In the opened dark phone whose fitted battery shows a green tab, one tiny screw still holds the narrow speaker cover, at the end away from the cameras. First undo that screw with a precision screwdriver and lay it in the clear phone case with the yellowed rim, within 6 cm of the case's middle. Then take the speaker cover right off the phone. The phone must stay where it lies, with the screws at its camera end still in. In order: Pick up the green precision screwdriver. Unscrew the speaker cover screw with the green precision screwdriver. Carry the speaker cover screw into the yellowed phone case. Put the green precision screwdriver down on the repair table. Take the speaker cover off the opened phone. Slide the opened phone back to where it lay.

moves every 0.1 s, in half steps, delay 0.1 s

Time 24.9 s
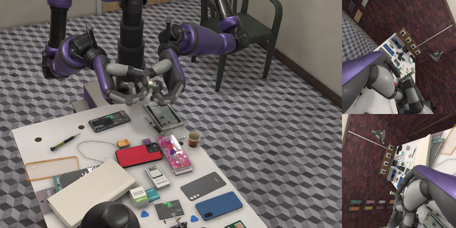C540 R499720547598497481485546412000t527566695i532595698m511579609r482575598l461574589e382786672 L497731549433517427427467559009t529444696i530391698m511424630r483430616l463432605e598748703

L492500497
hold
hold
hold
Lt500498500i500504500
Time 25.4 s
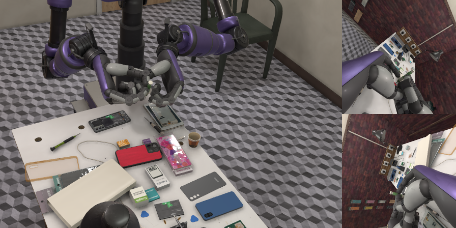C540 R499720547598497481485546413000t527566695i532595698m511579609r482575598l461574589e382786672 L496731549434517427427467559009t529444696i530391698m511424630r483430616l463432605e597748702

Lt500497500i500505500
Lt500497500i500505500
Lt500497500i501505500
Lt500497500i501505500m499499501
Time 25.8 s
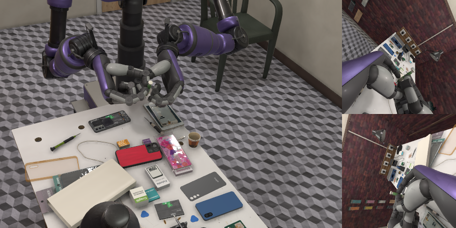C540 R499720547598497481485546413000t527566695i532595698m511579609r482575598l461574589e382786672 L496731549434517427427467559005t529441696i531396698m511424630r483430616l463432605e597748702

Lt500497500i501505500
Lt500502500i501506500
Li501506500
Li501506499
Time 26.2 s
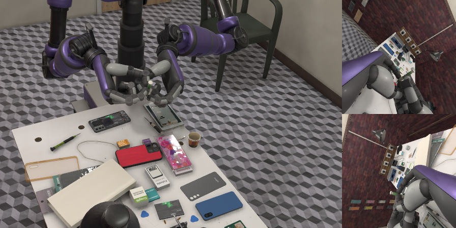C540 R499720547598497481485546412000t527566695i532595698m511579609r482575598l461574589e382786672 L496731549434517427427467559001t529441696i532403699m510424630r483430616l463432605e597748702

Lt500498499i500502499
Lt500495499i500502498m500500498r500500499l500500499
Lt501493498i500504497m500500495r500500495l501499496
Lt501493498i501506497m500501494l501499495
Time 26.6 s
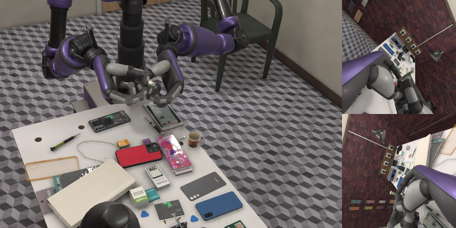C540 R499720547598497481485546413000t527566695i532595698m511579609r482575598l461574589e382786672 L496731549434517427427467559000t529439695i533405698m510424628r483430614l463432603e597748702

Lm500500494r500500495l502499495
Li500506498m501500494r500500495l501499496
Lm501500495r500499495l501499496
Lm501500495r500499495l500499496
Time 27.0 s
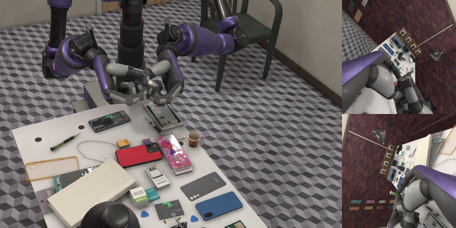C540 R499720547598497481485546413000t527566695i532595698m511579609r482575598l461574589e382786672 L496731549434517427427467559000t529438695i532405698m511424620r483430607l463430597e597748702

Lm500500495r500499495l500499496
Lm500500495r500499495l500499496
Lm500500495r499499495l500499496
Lm500499496r499498496l500499497
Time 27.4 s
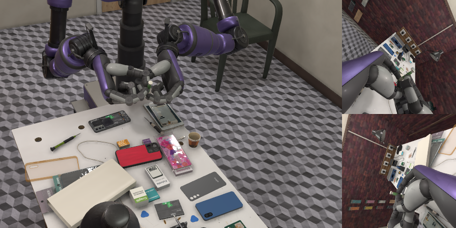C540 R499720547598497481485546413000t527566695i532595698m511579609r482575598l461574589e382786672 L496731549434517427426467559000t529439696i532405698m511424614r483429601l462429591e597748702

hold
Lm500498497r500497498l500499499
Rt500504499i500495498
Rt500501499i500498499
Rt500499500i500501500
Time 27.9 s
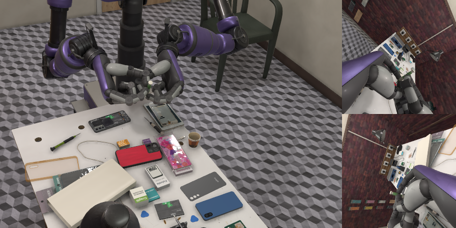C540 R499720547598497481485546413000t527566696i532595698m511579609r482575598l461574589e382786672 L496731549434517427426467559000t529439695i532405698m512421609r483426598l461427589e597748702

Rt500498500i500502500
Rt500496500i500504500
Rt500495500i500505500
Rt501490500i498512500m500498509r500500505l501497504
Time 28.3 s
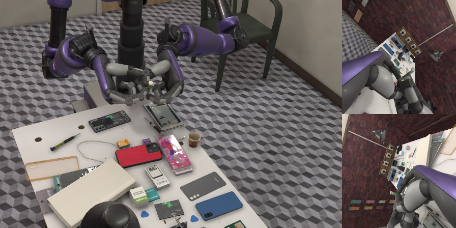C540 R499720547598497481485546413000t527562695i532598698m511579609r482575598l461574589e382786672 L496731549434517427427467559000t529438695i532405698m512421609r483426598l461427589e597748702

Rt502493500m500499510r500498506l501498505
Rm500499510r500496512l501498507
Rm499500510r500499507l501499504
Rt501500500m499500504r500501506l502496506
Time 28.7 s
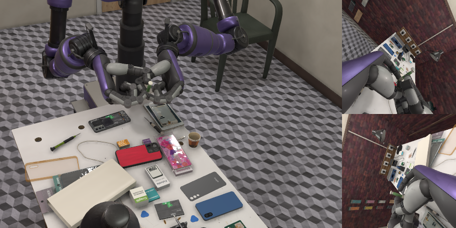C540 R499720547598497481485546413012t528555695i530609698m511577621r483571608l462571596e382786672 L496731549434517427427467559000t529438695i532405698m512421609r483426598l461427589e597748702

Rm500500504r500500504l502497506
Rm500500504r500500504l501499506
Rr500499503
Rm500500504r500499502l500501502
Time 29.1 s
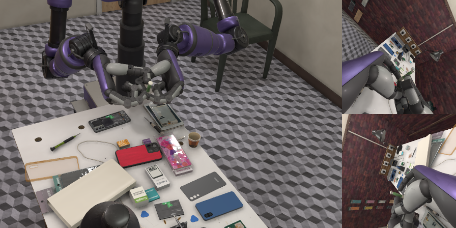C540 R499720547598497481485546413012t529555695i530610698m511576626r483572613l463567602e382786672 L496731549434517427427467559000t529438695i532405698m512421609r483426598l461427589e597748702

hold
Rr500499501
hold
R496498502
R489498504e491496488
R478500506e482496491
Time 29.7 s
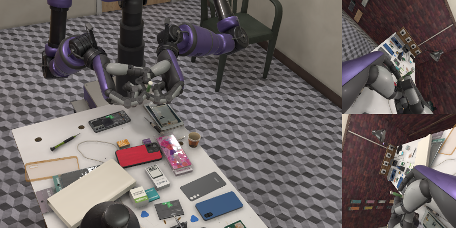C540 R498720547598497481485546413012t529555695i530610698m511576630r483571615l463568604e380786672 L496731549434517427427467559000t529438695i532405698m512421609r483426598l461427589e597748702

R466500509 Lt500494498r499499499
R457500511
R454500511
R456498509
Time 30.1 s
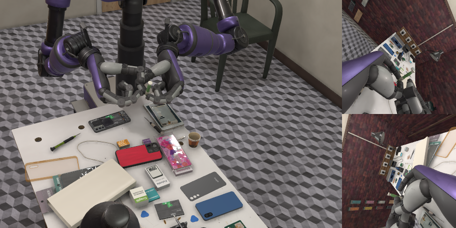C540 R492721549598497481484546413012t529555695i530610698m511576630r483571615l463568604e375786674 L496731549434517427427467559000t528438695i532405698m512421609r482425598l461427589e597748702

R467500508
R476498505
hold
hold
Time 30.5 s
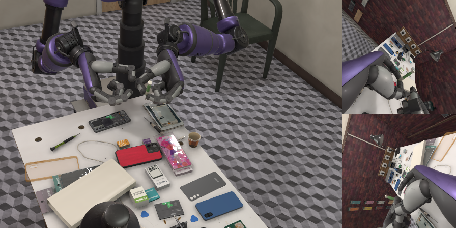C540 R484721550598497481485546413012t529555695i530610698m511576630r483571615l463568604e368785677 L496731549434517427427467559000t528438695i532405698m512421609r482425598l461427589e597748702

R499498502
hold
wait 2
Rt500499502i499503503m500500502
Rt500487512i498518514m499501519
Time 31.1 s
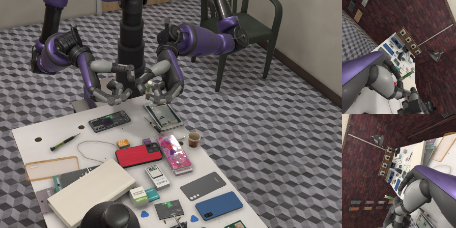C540 R484721550598497481485546413013t529554696i530611699m511576630r483571615l463568604e367785677 L496731549434517427427467559000t528438695i532405698m512421609r482425598l461427589e597748702

Rt498462522i503543522m497516554
Rt498443519i509559516m495562580
Rt498444507i507549504m499590564
Ri509521498m503575529
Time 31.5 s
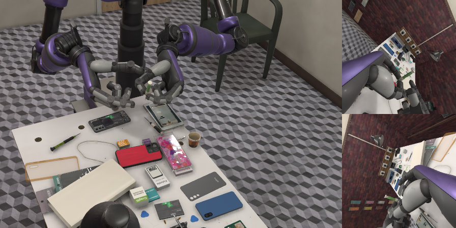C540 R484721550598497481485546412132t527497719i536675721m507635715r483571615l463568604e367785677 L496731549434517427427467559000t528438695i532405698m512421609r482425598l461427589e597748702

Ri506508498m504540503
Rt500495498m502522499
Rt500498499
hold
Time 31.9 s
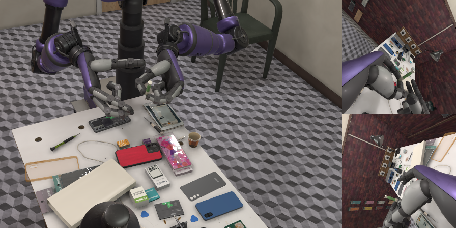C540 R484721550598497481485546413168t527482716i542682719m511679719r483571615l463568604e367785677 L496731549434517427427467559000t528438695i532405698m512421609r482425598l461427589e597748702

R499496502499498502500t500512502i500491501m500489500 L499498502498502499500
R496490499495492506500t500519502i500485501m500487500 L500498503498502496500
R493482500490486513500i500487500m500487500 L500498503499504494500
R490476497487482520500t499511500i500489500m500487501 L499496502499508492500
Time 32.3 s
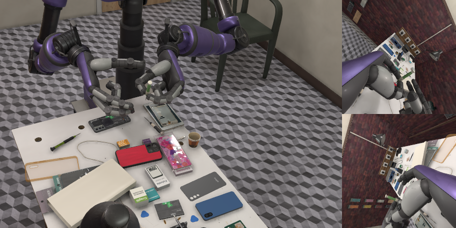C540 R484720550599500485487543411147t527497718i542670720m511671719r483571615l463568604e365784674 L496731549433518428427469560000t528438695i532405698m512421609r482425598l461427589e598748702

R490472497485478524500t499511500i500488500m500487500 L500496500498508489500
R491470496484476525500t500512500i500488500m500488500 L503496500500508487500
R491470496482476527500t500511500i500489500m500488500 L502498501501510488500
R491468498482478527500t500510500i500488500m501488500 L500498503500510490500
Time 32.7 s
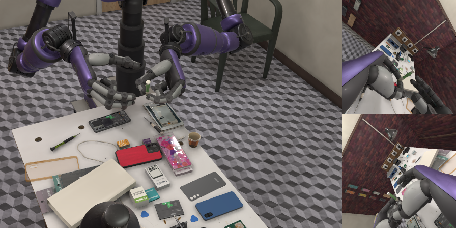C540 R482715550598519503497529404115t526513718i542653719m510653719r483571615l463568604e345770651 L496731549430524433428476565000t528438695i532405698m512421609r482425598l461427589e603743701

R491468498484478525500t500509500i500488500m501488500 L502496501498508489500e527470490
R492470497482478524500t500509500i500488500m500488500 L502496501498508489500
R494470495482478524500t500509500i500488500m500488500 L502496501498510489500
R497472498484478525500t500509500i500488500m500488500 L500498503500510490500
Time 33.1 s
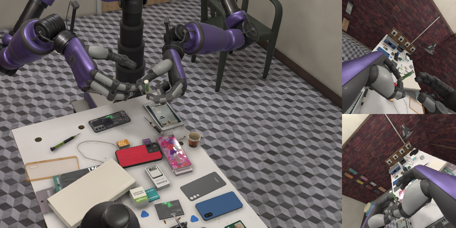C540 R481710550591539516509517402087t526524718i542637719m511637719r483571615l463568604e335754633 L496731549428529437431482570000t528438695i532405698m512421609r482425598l461427589e608737699

R498470496484478525500t500509500i500488500m500488500 L502494501500508490500
R499472494482478524500t500509500i500488500m500488500 L499496502500508487500
R502474491483478522500t500510500i500488500m500488500 L499498502500508487500
R507476490483478522500t500510500i500488500m500488500 L502496501498508489500
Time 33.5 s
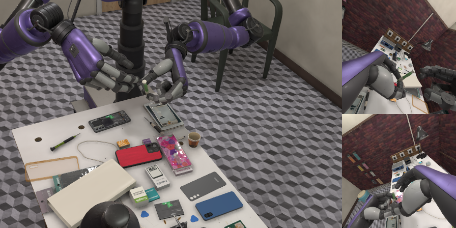C540 R481706550580555524523509403063t526534718i542623720m511623719r483571615l463568604e332741621 L497731549427535441434488574000t528438695i532405698m512421609r482425598l461427589e611733698

R510478490482480524500t500511500i500488500m500488500 L502496501500510490500
R511480488482480524500t500511500i500494500m500495500 L502496501500510490500
R514480488482480521500t500512500i500496500m500496500 L502496501498508489500e520466490
R518484486482480521500t500502499i500498499m500498499 L499496502498508489500
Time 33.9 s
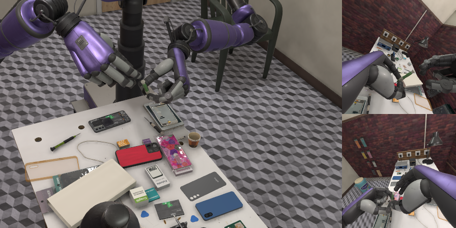C540 R482704547562573529538504408037t526548718i542611720m511611719r483571615l463568604e335727606 L497731549427540445438494578000t528438695i532405698m512421609r482425598l461427589e615728696

R518486486482480521500t500501500i500498500m500498500 L499496502500508490500
R518486489484482518500t500502500m500499500 L500496503500508490500
R513488492486486515500t501507499i500498500m500498500r500500498l501500498 L500496503499506492500
R509490494489490512500t500504500i499500500m499500500r500500501l501500500 L499498502500506493500
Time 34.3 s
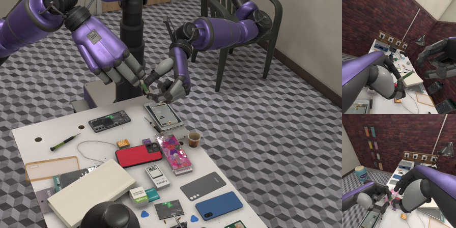C540 R485702543543586528553501415029t527553718i542609719m511609719r483571615l463568604e347715592 L497731549427545449443499582000t528438695i532405698m512421609r482425598l461427589e619720695

R508492496492494507500i500501500m500501500r500500501
R504494501496496502500i500501500m500501500l500500501
R500496503
hold
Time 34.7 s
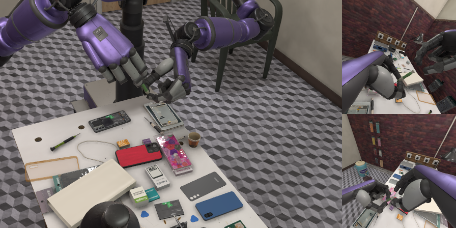C540 R486701543538588527557501418028t526555718i541609719m511609719r483571616l463568604e350712590 L497731549427547450444500583000t528438695i532405698m512421609r482425598l461427589e620719694

hold
hold
R504508505498502499500
R507518510497502498500
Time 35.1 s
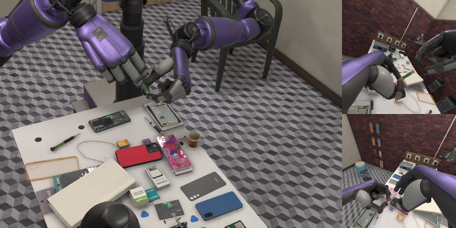C540 R486702543539588526556500417028t526555718i541609719m511609719r483571616l463568604e349713591 L497731549427547450444500583000t528438695i532405698m512421609r482425598l461427589e620719694

R511530516498502496500
R515534516498502496500
R518538516498502496500
R516538515 Lt499495498i501506497
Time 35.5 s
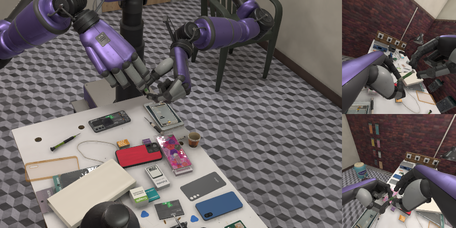C540 R489710545542588524555497416028t526555718i541609719m511609719r483571616l463568604e348719594 L497731549427547450444500583000t528438695i532405698m512421609r482425598l461427589e620719694

R515534514
R512528511
R510522510
R507516508
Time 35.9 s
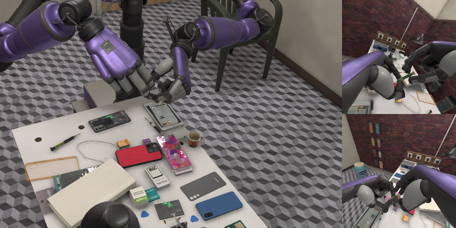C540 R493717548542588524555497416028t526555718i541609719m511609719r483571616l463568604e348723596 L497731549427547450444500583000t527438695i532405698m512421609r482425598l461427589e620719694

R504508505
hold
hold
Lt502495499
hold
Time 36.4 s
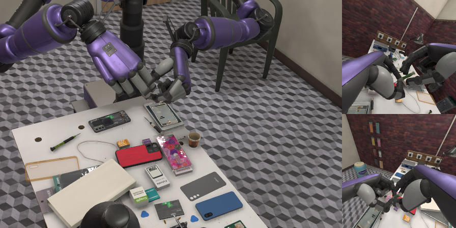C540 R493718548542588524555497416028t526555718i541609719m511609719r483571616l463568604e348723597 L497731549427547450444500583000t527438695i532405698m512421609r482425598l461427589e620719694

hold
Rt500506500i500495500m500495500
hold
Rt500506500i500495500m500495500
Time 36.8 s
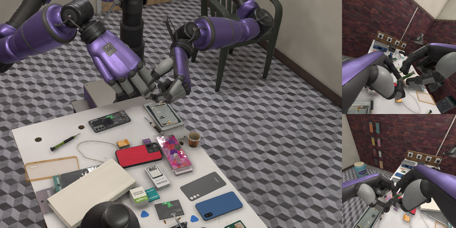C540 R493718548542588524555497416026t526556718i541608719m511608719r483571616l463568604e348723597 L497731549427547450444500583000t527438696i532405698m512421609r482425598l461427589e620719694

Rt500505500i500495500m500495500
Rt500505500i500495500m500495500
Rt500501500i500495500m500495500
Rt500499500i500495500m500495500
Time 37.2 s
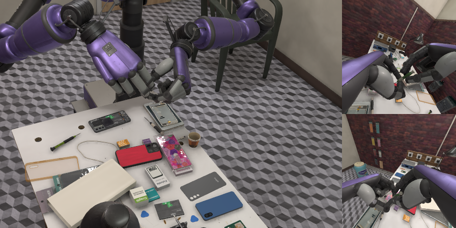C540 R493718548542588524555497416010t527564718i541600720m511600719r483571616l463568604e348723597 L497731549427547450444500583000t528438696i532405698m512421609r482425598l461427589e620719694

Ri500495500m500495500
Ri500494500m500495500
Ri500495500m500495500
Rt500506499i500498499m500499499r500500499l500500499
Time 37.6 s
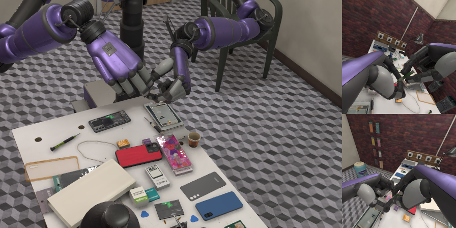C540 R493718548542588524555497416006t526562718i542593720m511594719r483571616l463568604e348723597 L497731549427547450444500583000t528439696i532405698m512421609r482425598l461427589e620719694

Rt500511497i499497498m500498498r500501495l500501496
Rt501514496i499496498m500496498r500500495l501501495
Rr500500495l502501496
Ri499495498r500500495l501501496
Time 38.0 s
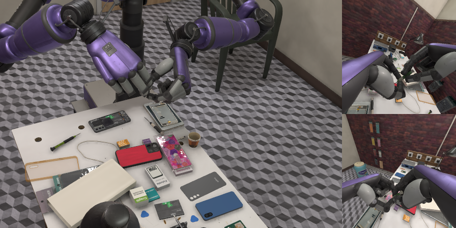C540 R493718548542588524555497416000t526567717i542592719m511592719r483571611l463569600e348723597 L497731549427547450444500583000t528439696i532405698m512421609r482425598l461427589e620719694

Rr500501495l501501496
Rt501506499i499497499m500497499r499501495l500501496
Rr499501495l500501496
Rr499501495l500501496
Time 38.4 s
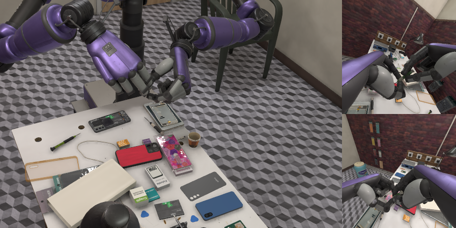C540 R493718548542588524555497416000t526566717i542592719m511592719r483571605l463571595e348723597 L497731549427547450444500583000t528439696i532405698m512421609r482425598l461427589e620719694

Rr500501495l500501496
hold
Rm499497498r500502497l500501498
hold
